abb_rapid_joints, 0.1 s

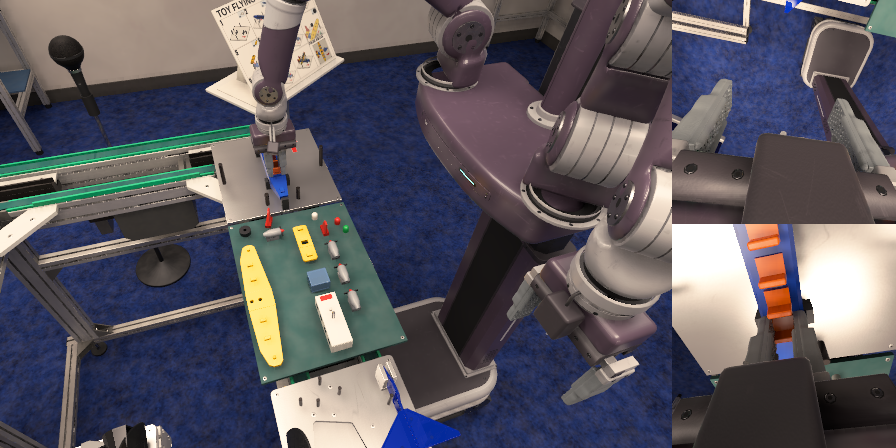R joints 12 43 28 94 0 15 79, 429 -264 991, 0 0 -100, -100 1 0, 19. L joints 48 1 13 123 0 43 -48, 252 399 1234, 0 0 -100, 0 -100 0, 94. Torso joints 906. Base. Camera 563 522 1685, -23 -62 -75, -95 32 3
T_ROB_R: MoveAbsJ [11.6,42.5,28.2,93.7,0.0,15.4,78.9], vmax, fine, tool0;
T_ROB_R: g_MoveTo 19.1;
T_ROB_L: MoveAbsJ [47.8,0.9,12.9,123.4,0.0,42.8,-47.8], vmax, fine, tool0;
T_ROB_L: g_MoveTo 94.0;
Set_torso [905.8];
Set_base [0.0,0.0,0.0];

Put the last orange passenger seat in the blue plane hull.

T_ROB_R: MoveAbsJ [11.5,42.7,28.1,93.6,-0.2,15.5,79.1], vmax, fine, tool0;
T_ROB_R: g_MoveTo 33.1;
T_ROB_L: MoveAbsJ [47.7,1.0,12.9,123.4,0.0,42.8,-47.7], vmax, fine, tool0;
Set_base [0.1,0.2,0.0];
